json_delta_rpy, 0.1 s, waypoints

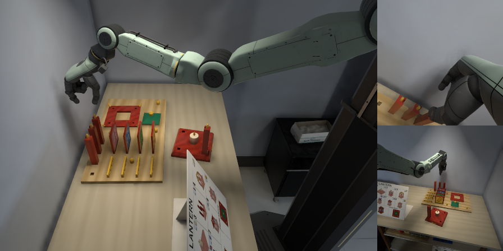R 759 -432 285, 1 0 -100, 95 -31 1, 27, tips 19 24 148, 20 88 150, 8 52 90, -14 48 80. Base. Camera 648 402 846, -24 -71 -66, -96 29 3

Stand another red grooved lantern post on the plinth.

{"arm": {"position": {"x": 0.0, "y": 0.0, "z": -40.0}, "rotation": {"roll": 0.0, "pitch": -0.2, "yaw": -0.1}, "thumb": {"thumb_x": 0.1, "thumb_y": 0.0, "thumb_z": 0.0}, "index": {"index_x": -0.2, "index_y": -0.4, "index_z": -0.1}, "middle": {"middle_x": -0.3, "middle_y": 0.6, "middle_z": -0.4}, "ring": {"ring_x": 0.0, "ring_y": 0.3, "ring_z": -0.5}}, "base": {"forward": 0.1, "left": 0.0, "turn_left": -0.1}}
